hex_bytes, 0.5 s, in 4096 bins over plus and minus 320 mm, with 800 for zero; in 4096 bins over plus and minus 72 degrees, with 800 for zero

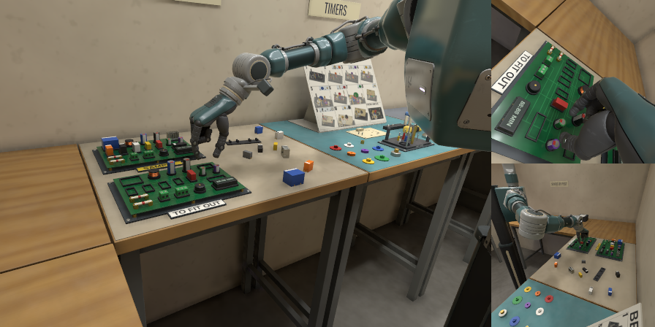R -76 259 684, -4 100 -1, -88 -4 -48, 16, tips 15 25 124, 15 68 125, 7 44 67, -10 42 60, -22 40 54. Base. Camera 1178, 2 38 93, 100 -5 0

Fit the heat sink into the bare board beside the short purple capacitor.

6EF4547DB8378058E2CF580080080080080080080080280A80180580C7FE801806800800800
